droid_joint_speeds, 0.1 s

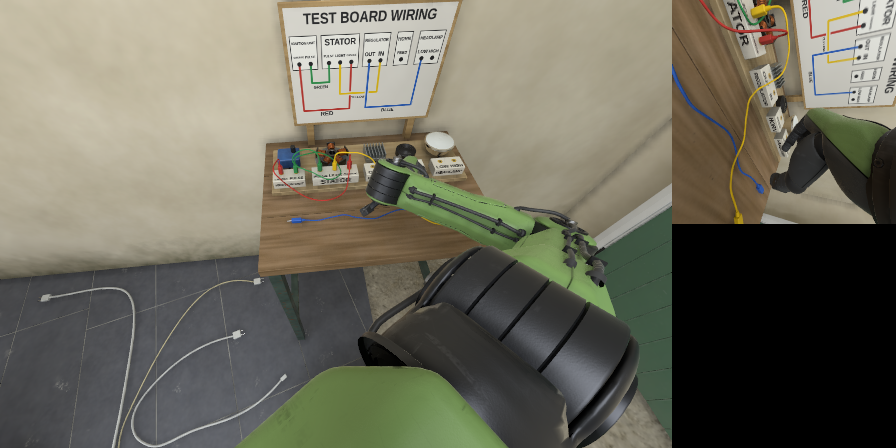R joints -11 58 125 -107 33, 343 -508 106, -38 -60 -70, 83 -55 2, 23, tips 15 21 124, 15 74 125, 6 43 74, -10 41 66. Torso joints 637. Base. Camera 107 -46 613, 46 -37 -81, -63 -78 0

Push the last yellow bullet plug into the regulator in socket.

[-0.07, -0.07, -0.39, -0.05, 0.47, 0.75, 0.000, 0.000, 0.000, 0.000, 0.000, 0.000, 0.000, 0.000, 0.000, 0.000, 0.000, 0.000, 0.000, 0.000, 0.000, 0.00]
